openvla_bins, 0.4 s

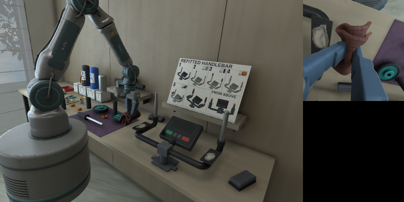R -125 76 1048, -5 94 33, -77 -25 59, 14. Base. Camera 579, 4 -95 -32

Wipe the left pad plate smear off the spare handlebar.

157 142 82 128 128 128 0 128 128 128
